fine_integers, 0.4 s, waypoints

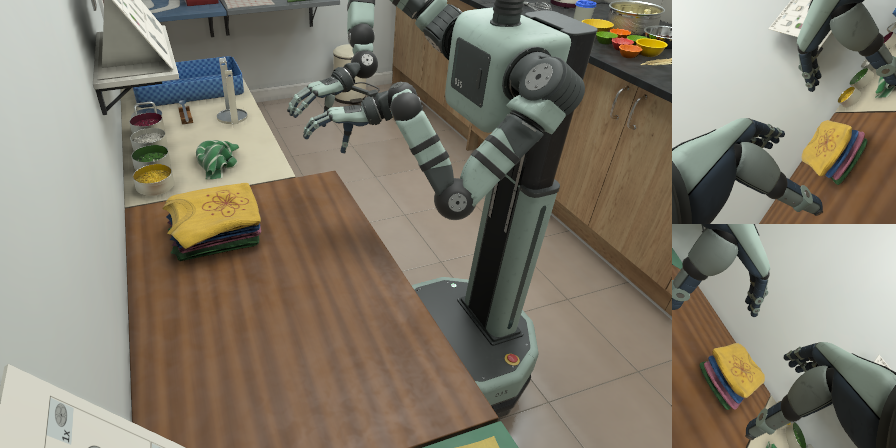R 483 -146 253, 51 9 -86, 83 22 52, 81, tips 12 -10 103, 18 89 104, 3 89 105, -11 90 103. L 485 -21 252, 50 -10 -86, -83 24 -51, 81, tips 13 11 103, 18 -88 105, 3 -89 106, -11 -90 102. Base. Camera 837 1022 835, -27 -75 -60, -94 34 0
48335,-14615,25273,16765,21474,5653,8060,1236,-1033,10327,1796,8940,10406,311,8929,10535,-1092,8992,10253,48504,-2082,25172,-16587,21786,-5645,8060,1283,1053,10317,1784,-8798,10464,315,-8937,10558,-1086,-8956,10239,0,0,0

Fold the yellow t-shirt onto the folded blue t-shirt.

48556,-14608,25167,16783,21494,5633,8060,1244,-1053,10337,1790,8960,10398,317,8950,10531,-1085,8987,10257,48726,-2061,25083,-16604,21801,-5614,8060,1313,1013,10297,1781,-8909,10457,323,-8920,10550,-1080,-8970,10236,3,0,1
